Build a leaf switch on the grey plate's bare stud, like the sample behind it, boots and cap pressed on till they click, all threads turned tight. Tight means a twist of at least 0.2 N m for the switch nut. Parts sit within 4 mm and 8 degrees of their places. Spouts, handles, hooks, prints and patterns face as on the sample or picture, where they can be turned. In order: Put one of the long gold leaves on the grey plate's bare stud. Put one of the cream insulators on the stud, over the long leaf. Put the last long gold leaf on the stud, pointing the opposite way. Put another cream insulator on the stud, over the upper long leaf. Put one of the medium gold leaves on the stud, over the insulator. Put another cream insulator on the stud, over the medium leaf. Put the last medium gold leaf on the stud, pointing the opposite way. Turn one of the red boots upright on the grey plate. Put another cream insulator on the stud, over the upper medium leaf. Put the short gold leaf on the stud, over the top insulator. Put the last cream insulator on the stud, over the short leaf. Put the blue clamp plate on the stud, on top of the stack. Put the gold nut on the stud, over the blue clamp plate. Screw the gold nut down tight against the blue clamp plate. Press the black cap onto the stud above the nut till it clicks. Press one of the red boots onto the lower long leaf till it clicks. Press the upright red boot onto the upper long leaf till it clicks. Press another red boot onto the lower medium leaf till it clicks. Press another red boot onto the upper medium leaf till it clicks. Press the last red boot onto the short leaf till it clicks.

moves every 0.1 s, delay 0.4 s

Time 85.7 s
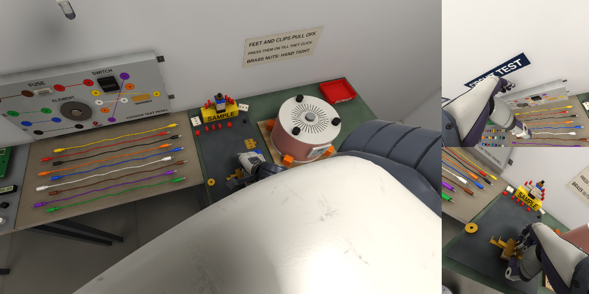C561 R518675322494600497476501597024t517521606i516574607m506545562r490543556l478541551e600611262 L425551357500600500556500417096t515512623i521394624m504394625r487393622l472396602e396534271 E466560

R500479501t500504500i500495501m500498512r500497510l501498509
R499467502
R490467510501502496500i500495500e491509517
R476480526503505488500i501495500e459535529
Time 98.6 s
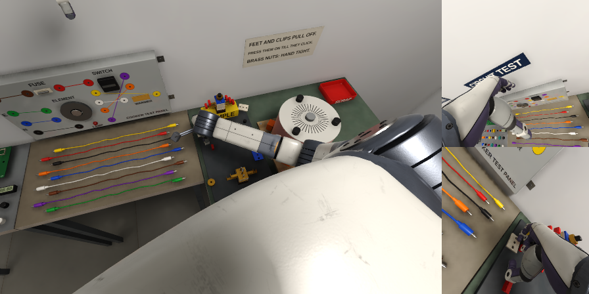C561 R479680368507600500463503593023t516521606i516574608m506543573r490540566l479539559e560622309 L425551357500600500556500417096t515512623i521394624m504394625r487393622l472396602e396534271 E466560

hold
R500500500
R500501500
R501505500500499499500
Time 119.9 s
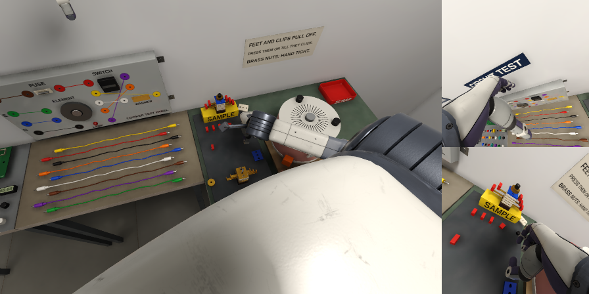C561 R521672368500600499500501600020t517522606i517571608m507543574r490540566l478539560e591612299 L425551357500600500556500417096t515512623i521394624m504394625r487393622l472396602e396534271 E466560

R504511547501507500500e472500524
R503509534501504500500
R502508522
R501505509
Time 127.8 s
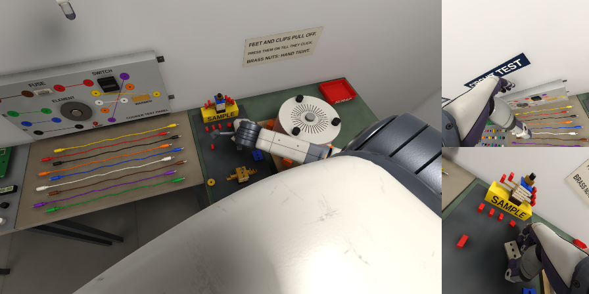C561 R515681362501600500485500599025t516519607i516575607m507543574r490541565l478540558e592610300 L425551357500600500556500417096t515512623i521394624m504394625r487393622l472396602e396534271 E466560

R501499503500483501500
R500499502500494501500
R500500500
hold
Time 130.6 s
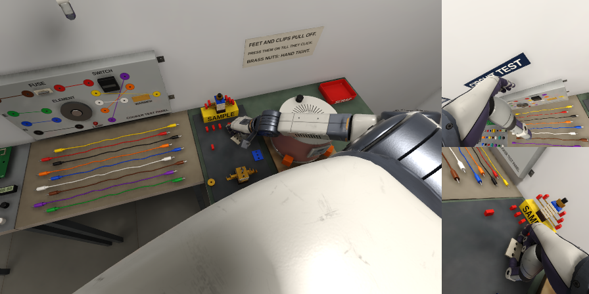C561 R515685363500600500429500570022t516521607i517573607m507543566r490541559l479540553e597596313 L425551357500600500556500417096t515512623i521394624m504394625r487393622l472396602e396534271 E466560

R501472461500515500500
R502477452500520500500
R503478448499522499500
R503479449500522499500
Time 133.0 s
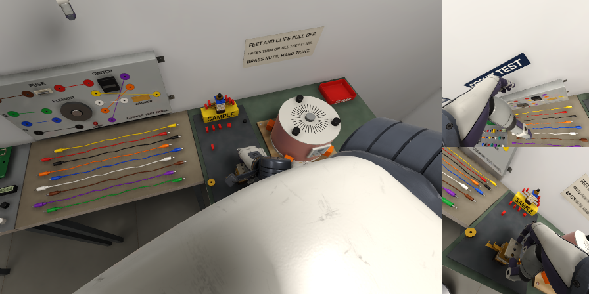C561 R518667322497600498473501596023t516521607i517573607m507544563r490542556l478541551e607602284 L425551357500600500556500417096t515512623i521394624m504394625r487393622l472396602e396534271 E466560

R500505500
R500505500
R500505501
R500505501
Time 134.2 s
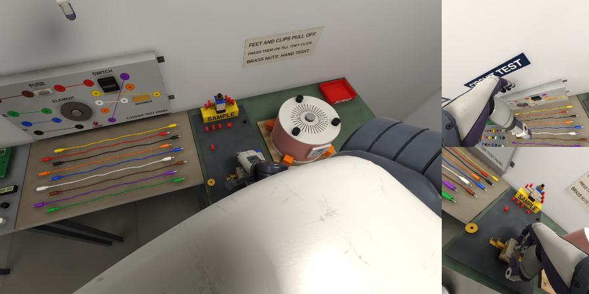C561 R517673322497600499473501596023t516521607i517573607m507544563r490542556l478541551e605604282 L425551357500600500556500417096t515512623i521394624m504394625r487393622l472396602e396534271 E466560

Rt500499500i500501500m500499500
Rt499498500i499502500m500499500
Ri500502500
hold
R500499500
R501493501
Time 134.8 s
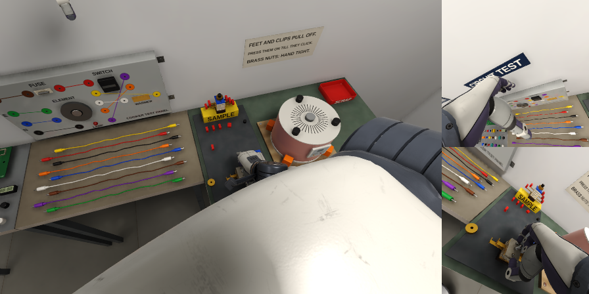C561 R517673322497600498473501596025t516519607i516575607m507544563r490542556l478541551e605604282 L425551357500600500556500417096t515512623i521394624m504394625r487393622l472396602e396534271 E466560

R504487505
R511487516i500499500m500499505r500499504l501498502e510482517
R519493527500500499500t501500500m500500506l501498505e512476524
R525501536501500498500m500501507r500497504l500498505
R528509539m500500506r500499505
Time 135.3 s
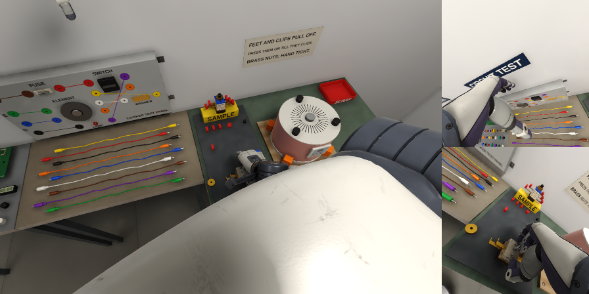C561 R518671323497600498473501596026t515519607i516575607m507544563r490542556l478541551e606603283 L425551357500600500556500417096t515512623i521394624m504394625r487393622l472396602e396534271 E466560

R524517534500500499500m500500505l500500502
R518522525501500499500r500501503l501500502
R511521515501500499500r500500502
R504518506r500500502l500500502
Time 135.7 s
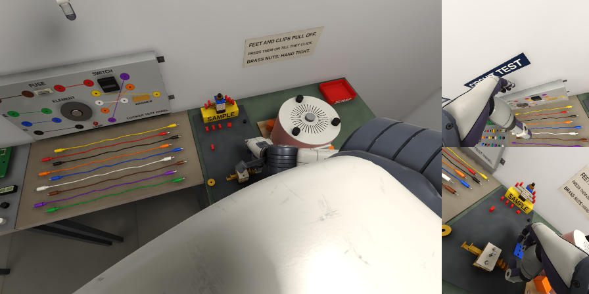C561 R528671337499600499473501596026t516519607i516574607m507544571r490540562l478539556e611593292 L425551357500600500556500417096t515512623i521394624m504394625r487393622l472396602e396534271 E466560

R501510501
hold
R500500500
hold
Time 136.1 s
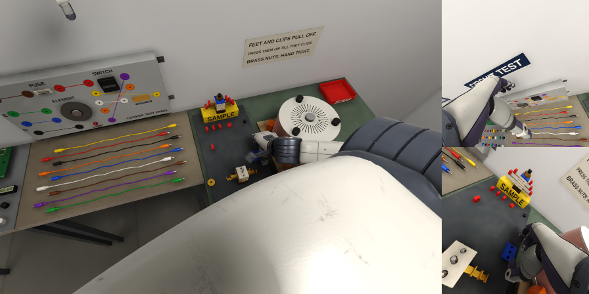C561 R533679344500600499473501596026t516519607i516574607m507544574r490540565l479539558e610594293 L425551357500600500556500417096t515512623i521394624m504394625r487393622l472396602e396534271 E466560

hold
R499501500
R499503500
R500506500
R500508500
R500508500
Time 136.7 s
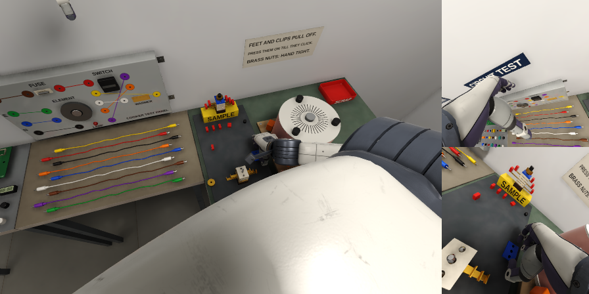C561 R533680344500600500473500596026t516519607i516574607m507544574r490540566l478539559e609595292 L425551357500600500556500417096t515512623i521394624m504394625r487393622l472396602e396534271 E466560

R500506500
R500504500
R500503500
hold
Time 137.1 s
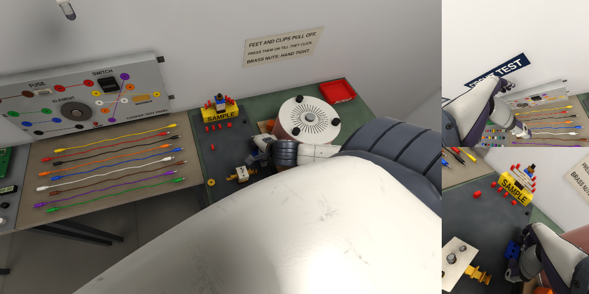C561 R533683344500600500473500596026t516519607i516574607m507544574r490540566l478539559e608597291 L425551357500600500556500417096t515512623i521394624m504394625r487393622l472396602e396534271 E466560

hold
Rt500505500i500495501
hold
Rt500502500i500498500
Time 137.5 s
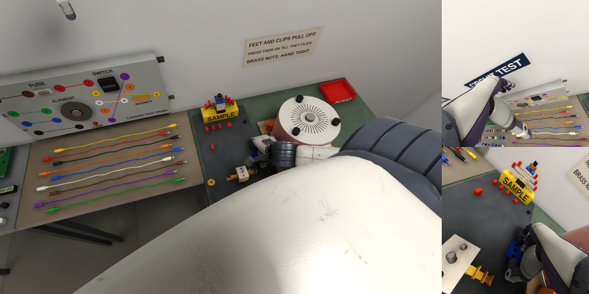C561 R533685344500600500473500596026t516519607i516574607m507544574r490540566l478539559e608598291 L425551357500600500556500417096t515512623i521394624m504394625r487393622l472396602e396534271 E466560

Rt500503499i501496498r500500499
Rm500500498r500500498l501501499
Rt501504498i501495498r500500497l501501498
Rt501506499m500500497
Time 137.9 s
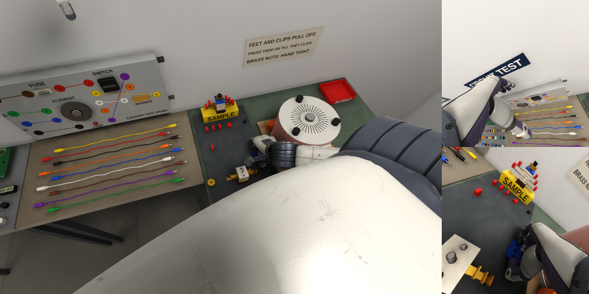C561 R533684344500600500473500596023t516520607i516572609m507544574r490540566l478539559e608598291 L425551357500600500556500417096t515512623i521394624m504394625r487393622l472396602e396534271 E466560

Ri501494498m500500497r500501498l500500498
Rt500507498r500501498l500500498
R500499500
R500491500t500508498i501492498m500500498r499500498l500501498
R499480499e507487507
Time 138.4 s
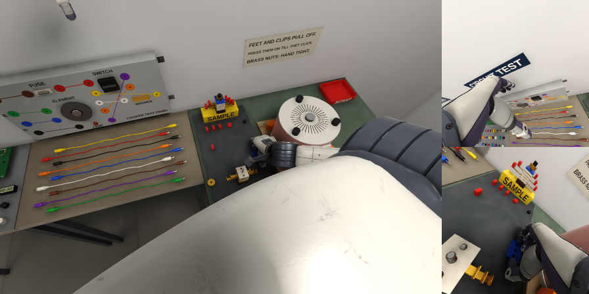C561 R533685344500600500473500596023t517520607i517572608m507544571r490540563l479540557e608598291 L425551357500600500556500417096t515512623i521394624m504394625r487393622l472396602e396534271 E466560

R496466494t500509497i501491497m500500498r500500498e509480510
R491457488t500510497i501490496l500500499e510479509
R482459476t501511497i502489496m500500499r500501499e504492502
R474467465501500500500e497509494
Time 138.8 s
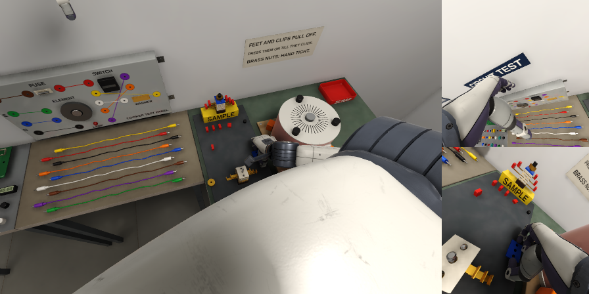C561 R533682344500600500473500596023t517520607i517572608m507544568r490541561l479540555e609595292 L425551357500600500556500417096t515512623i521394624m504394625r487393622l472396602e396534271 E466560

R471479461t501512496i502488495m500500498r500501499l500500499
R473490463
R479500473t501514496i502487495r500500498l501501499
R487507483
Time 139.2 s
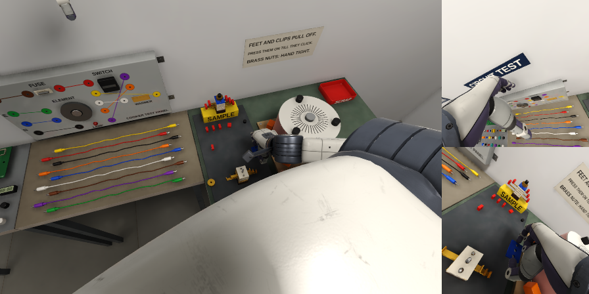C561 R528665337500600500473500596023t517520607i517572608m507544567r490542559l478541554e611592293 L425551357500600500556500417096t515512623i521394624m504394625r487393622l472396602e396534271 E466560

R495506493t501515495i502486494m500501499r500501498l500501499
R498503498
hold
R500500500
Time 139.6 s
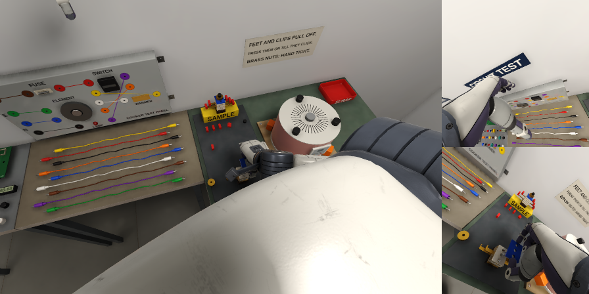C561 R517662323500600501474499596023t517520607i517572608m507544565r490542558l478541553e606603285 L425551357500600500556500417096t515512623i521394624m504394625r487393622l472396602e396534271 E466560

Rt501516495i503485494m500500499l500500499
R501501499498499502500
R501502499498499504500
R501503500
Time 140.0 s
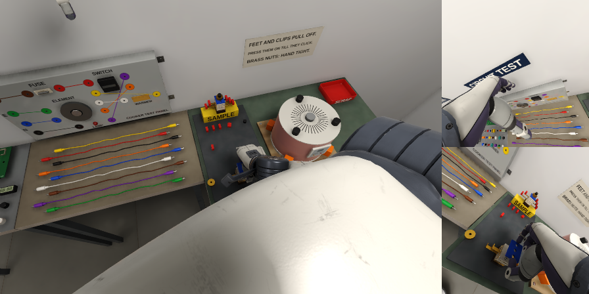C561 R516663322500600501473499596023t517520607i517572608m507545564r490543557l478542552e605603285 L425551357500600500556500417096t515512623i521394624m504394625r487393622l472396602e396534271 E466560

R500504501499500501500
R500505500
R500506500
R500506500
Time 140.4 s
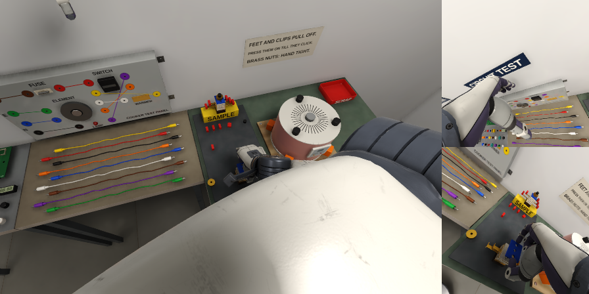C561 R517664322496600499472500596023t517520607i518572608m507545563r490543556l478542551e607601285 L425551357500600500556500417096t515512623i521394624m504394625r487393622l472396602e396534271 E466560

R500505500
R500505500
R500505500
R500505500
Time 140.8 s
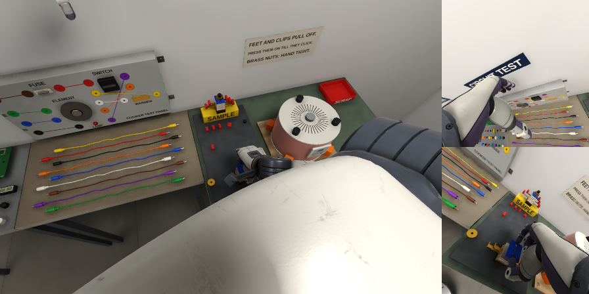C561 R517666322496600498472501596023t517520607i518572608m507545563r490543556l478542551e607602285 L425551357500600500556500417096t515512623i521394624m504394625r487393622l472396602e396534271 E466560

R500505500
R500505500
R500505500
R500505500
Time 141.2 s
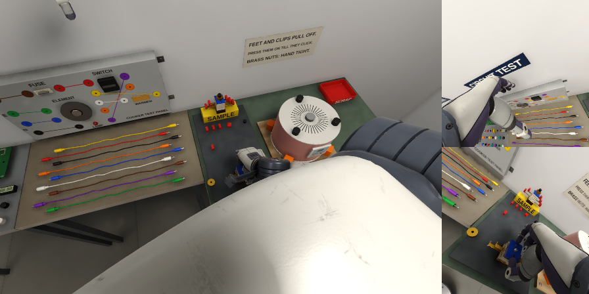C561 R517668322496600498472501596023t517520607i518572608m507545563r490543556l478542551e606603284 L425551357500600500556500417096t515512623i521394624m504394625r487393622l472396602e396534271 E466560

R500505500
R500503500
Re500498503
hold
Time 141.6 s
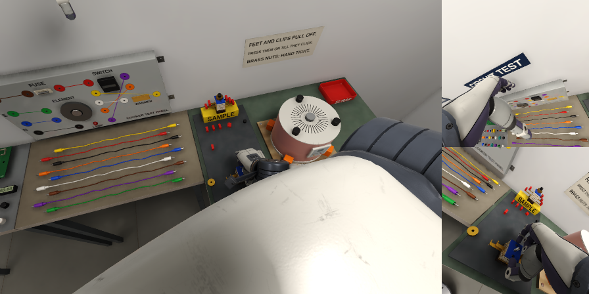C561 R517670322496600498472501596023t517520607i518572608m507545563r490543556l478542551e606603283 L425551357500600500556500417096t515512623i521394624m504394625r487393622l472396602e396534271 E466560

hold
Rt501512496i501488495
Rt500504499i500496499
Rt500499500i500501500
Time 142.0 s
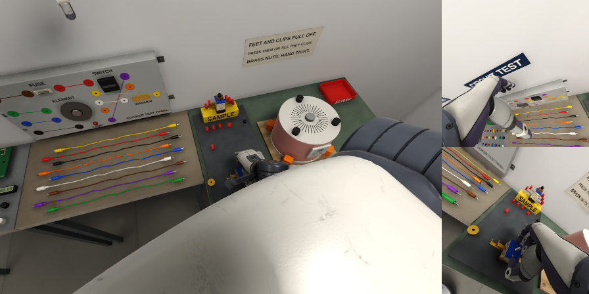C561 R517671322496600498472501596023t517520607i518572608m507545563r490543556l478542551e606603284 L425551357500600500556500417096t515512623i521394624m504394625r487393622l472396602e396534271 E466560

Rt499497500i500503500
hold
Rt500498500
R500499500i500501500m500499504r500498502l500499501
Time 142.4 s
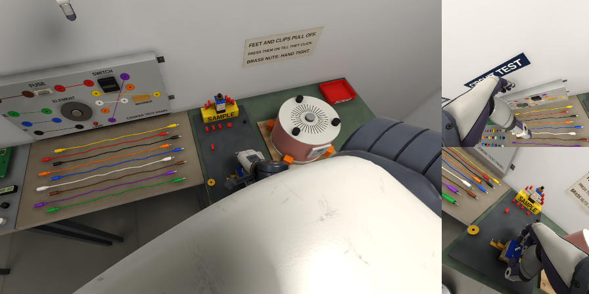C561 R517671322496600498472501596023t517520607i517572608m507545563r490543556l478542551e606603284 L425551357500600500556500417096t515512623i521394624m504394625r487393622l472396602e396534271 E466560

R498493500m500500506r500499504l500500503
R494489499501499500500t500506499i500495500m499499510r500498509l501498508
R482492496501496499500
R471500493500494499500
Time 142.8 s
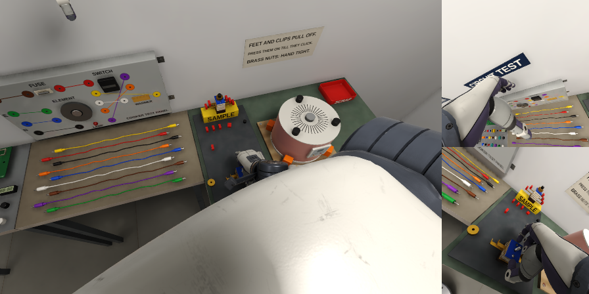C561 R517671322496600498472501596028t517518607i517575608m507545563r490543556l478542551e606603284 L425551357500600500556500417096t515512623i521394624m504394625r487393622l472396602e396534271 E466560

R462510492501490499500i500498500
R459517492501487498500
R461518492501487498500t500501500
R467517493501489499500i500497499e475518506
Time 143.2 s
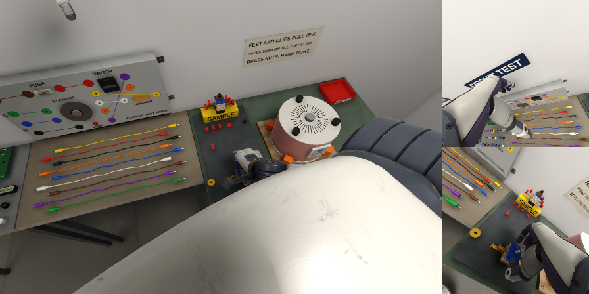C561 R511668320497600499469500595020t517522606i517571608m506543574r490540565l479539559e601608284 L425551357500600500556500417096t515512623i521394624m504394625r487393622l472396602e396534271 E466560

R478513495i500500499e483511504
R487509497500497500500i500501500e489507500
R494505498e494504499
R498502499
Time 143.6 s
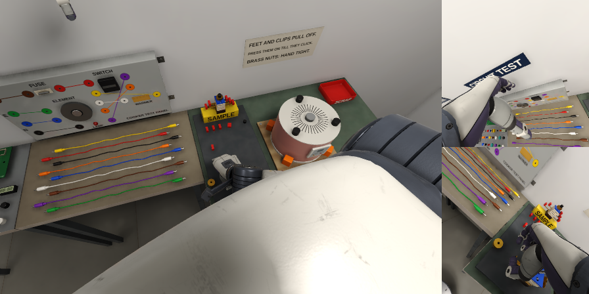C561 R495675317500600500453500588018t517524606i517569608m506543574r490541566l479539559e589619285 L425551357500600500556500417096t515512623i521394624m504394625r487393622l472396602e396534271 E466560

hold
hold
R500504502
R500508503500501501500
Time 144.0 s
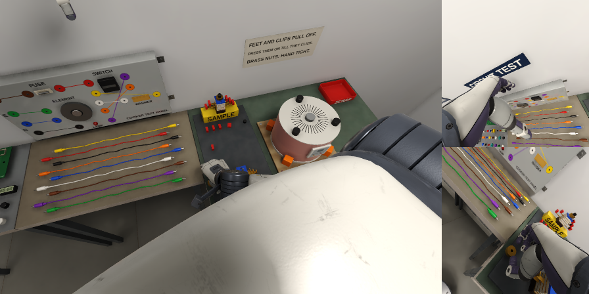C561 R490678316500600500449500586017t517524606i517570608m506544574r490541566l479539559e585621285 L425551357500600500556500417096t515512623i521394624m504394625r487393622l472396602e396534271 E466560

R500509502
R500509500
R500508499
R500507499
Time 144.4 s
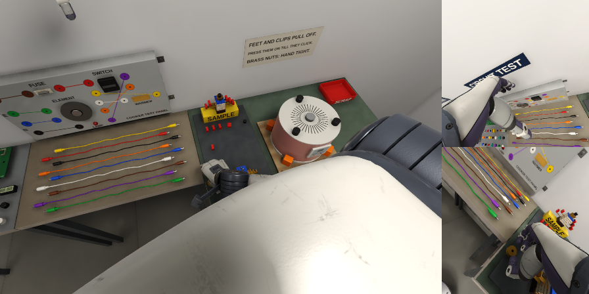C561 R490680316500600500449500586017t517524606i517570608m506544574r490541566l479539559e585621285 L425551357500600500556500417096t515512623i521394624m504394625r487393622l472396602e396534271 E466560

R500505500
hold
R500501501
Rt501506500i501494500
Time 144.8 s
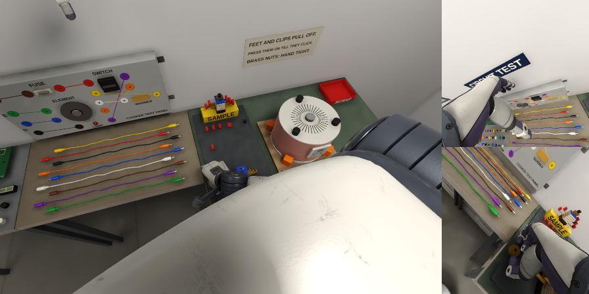C561 R490684316499600500450500586017t517524606i517570608m506544574r490541566l479539559e585621284 L425551357500600500556500417096t515512623i521394624m504394625r487393622l472396602e396534271 E466560

Rt500507500i500497500
Rt501506499i501494498m501500498r500500499l500500499
Rt501509496i502491495m501500497r500500497l500500497
Rt501512494i502487493m500500497l501500497
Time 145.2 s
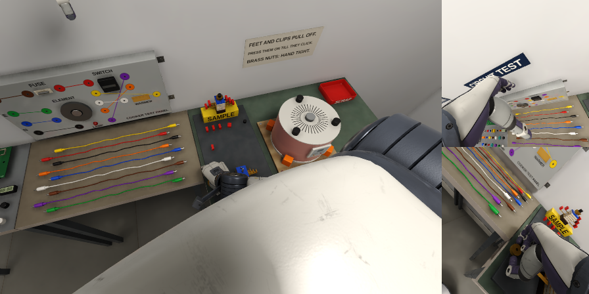C561 R490684317499600500450500586016t517526606i517569608m506544574r490541566l479539559e584621284 L425551357500600500556500417096t515512623i521394624m504394625r487393622l472396602e396534271 E466560

Rm500500497r500500497
Rt501507498i501493499m500500497r500500497l501501498
Rt501504500i500497501m500500497l500500498
Rt500494505i499504506m500500505r500500504l500499504
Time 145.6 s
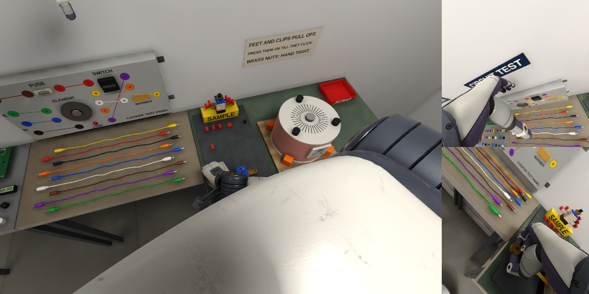C561 R490684317499600500450500586005t518533604i518562605m506544571r490541563l479539557e584621284 L425551357500600500556500417096t515512623i521394624m504394625r487393622l472396602e396534271 E466560

Rt499495503i499501503m500500505l500499504
Rt499494503i499504503m500500505l500500504
Rt499498501
Rt500491501i499510501
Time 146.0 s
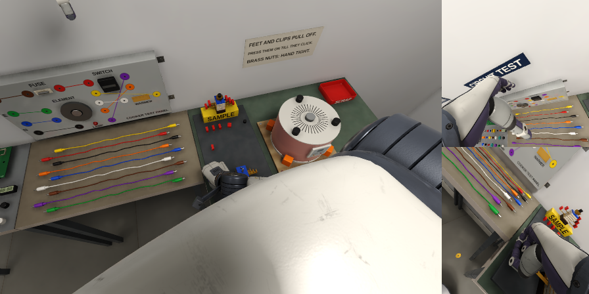C561 R490684317499600500450500586000t518538604i519556606m506543571r491540563l479539557e584621284 L425551357500600500556500417096t515512623i521394624m504394625r487393622l472396602e396534271 E466560

Rt499488502i498512501
Ri499510500
Rt499495500
hold
